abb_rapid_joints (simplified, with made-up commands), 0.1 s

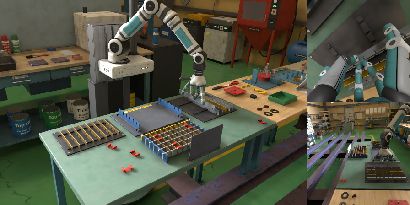R joints -29 36 101 0 43 -60, 537 269 64, 0 0 -100, 1 100 0, 2, tips 0 -8 146, 91 -29 144, 6 7 147, -6 7 148, -91 -29 144. Torso joints 721. Base. Camera 1586 -851 703, -73 55 -41, 59 81 3
MoveAbsJ [-29.4,36.1,100.6,-0.1,43.2,-60.2], v10, fine, tool0;
g_MoveTo 2.0;
Set_thumb [0.0,-7.7,146.4];
Set_index [91.5,-29.5,143.7];
Set_middle [6.2,7.5,147.5];
Set_ring [-6.1,7.4,147.6];
Set_little [-91.1,-29.4,143.9];
Set_torso [720.9];
Set_base [0.0,0.0,0.0];

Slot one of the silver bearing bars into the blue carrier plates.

MoveAbsJ [-29.3,36.0,100.6,-0.1,43.3,-60.2], v10, fine, tool0;
g_MoveTo 0.0;
Set_thumb [0.0,3.0,139.5];
Set_index [88.9,-28.6,145.0];
Set_middle [-1.8,-2.2,140.0];
Set_ring [1.4,-2.1,140.4];
Set_little [-88.6,-28.6,145.2];
